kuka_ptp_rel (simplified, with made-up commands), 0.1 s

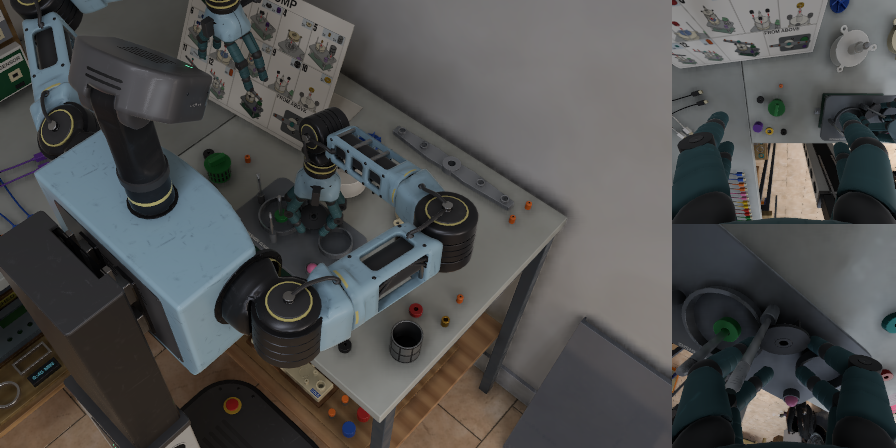R joints 85 16 -97 100 -85 86 -45, 353 8 103, -20 -3 -98, 61 -78 -10, 47, tips 19 -32 131, 19 31 131, -19 21 129, -19 -20 129. L joints 119 66 -100 112 -72 101 -43, 417 278 297, 0 0 -100, 0 -100 0, 112, tips 19 66 131, 19 -66 131, -19 -66 131, -19 66 131. Torso joints 749. Base. Camera -216 -598 1230, 43 41 -81, 69 -72 0

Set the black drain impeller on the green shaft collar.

R: GRIP(32.8)
